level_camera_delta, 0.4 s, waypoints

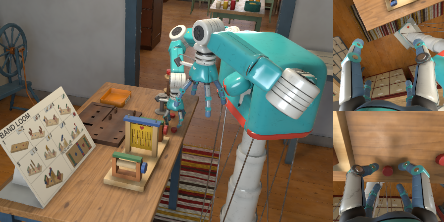R 88 861 1571, -1 100 0, 83 1 55, 59, tips 0 -36 123, 36 0 123, 0 36 123, -36 0 123. L 131 482 1010, 0 100 0, -22 0 98, 126, tips 0 73 123, 73 0 123, 0 -73 123, -73 0 123. Base. Camera 915, 3 46 89, 100 -6 0

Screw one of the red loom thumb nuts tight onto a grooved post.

R504524499500500500489t500507500i493500500m500494500r507500500 L500500500 B500500500
